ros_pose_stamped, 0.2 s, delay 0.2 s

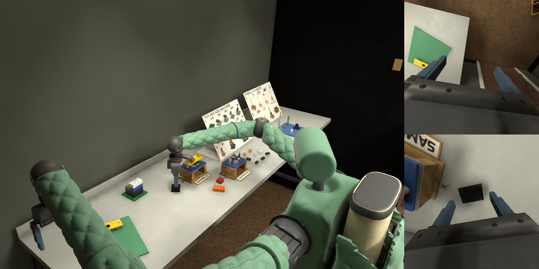R 789 -30 55, 0 0 -100, -67 74 0, 79. L 563 696 317, 0 0 -100, 0 100 0, 110. Base. Camera -234 1013 1009, 57 -70 -43, -77 -64 2
right_pose: {position: {x: 0.7892, y: -0.0303, z: 0.0551}, orientation: {x: 0.361, y: -0.933, z: -0.001, w: 0.000}}
right_gripper: {position: 0.0795}
left_pose: {position: {x: 0.5631, y: 0.6960, z: 0.3173}, orientation: {x: 0.001, y: -1.000, z: 0.000, w: 0.001}}
left_gripper: {position: 0.1100}
base: {forward: 0.0000, left: 0.0000, turn_left: 0.000}

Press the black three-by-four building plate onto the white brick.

right_pose: {position: {x: 0.7869, y: -0.0331, z: 0.0489}, orientation: {x: 0.353, y: -0.936, z: -0.001, w: 0.001}}
left_pose: {position: {x: 0.5631, y: 0.6960, z: 0.3172}, orientation: {x: 0.001, y: -1.000, z: 0.001, w: 0.001}}
base: {forward: -0.0001, left: -0.0001, turn_left: -0.001}
